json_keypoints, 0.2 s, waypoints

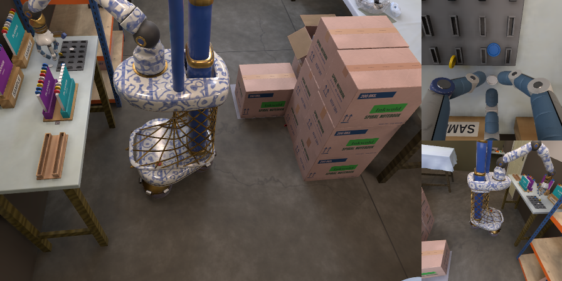R 542 -193 826, -1 0 -100, 50 87 -1, 20, tips 0 -18 147, 16 9 146, -15 9 147. Base. Camera -14 1177 1915, -12 -58 -80, -99 13 6
{"arm": {"points": [543.6, -192.9, 945.8, 532.6, -210.7, 826.0, 552.2, -176.2, 825.6], "thumb": [0.0, -17.8, 146.8], "index": [15.5, 9.0, 146.4], "middle": [-15.4, 9.0, 146.5]}, "base": [0.0, 0.0, 0.000]}

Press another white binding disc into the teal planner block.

{"arm": {"points": [544.3, -193.2, 945.4, 533.0, -211.0, 825.6, 552.7, -176.3, 825.2], "thumb": [0.0, -17.9, 146.8], "index": [15.7, 9.0, 146.4], "middle": [-15.6, 9.0, 146.5]}, "base": [0.1, 0.0, 0.000]}
